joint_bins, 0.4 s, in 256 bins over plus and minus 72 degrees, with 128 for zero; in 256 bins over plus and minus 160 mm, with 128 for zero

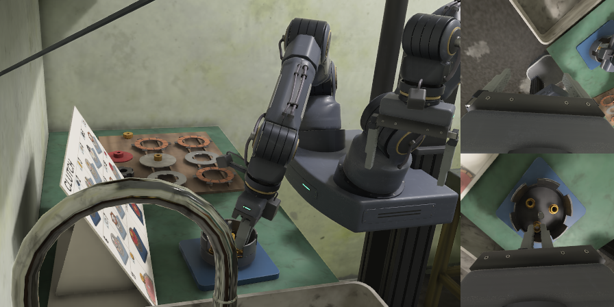R joints -62 81 -12 55 -13 64 102, 405 260 70, 18 -14 -97, -62 -79 0, 13. L joints 9 -28 -23 119 -28 77 18, 178 422 280, 0 0 -100, 71 -70 0, 110. Torso joints 533. Base. Camera 708 1115 611, -28 -89 -37, -96 28 6

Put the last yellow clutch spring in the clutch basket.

129 131 128 127 128 126 128 0 128 128 128 128 128 128 128 255 128 128 128 128
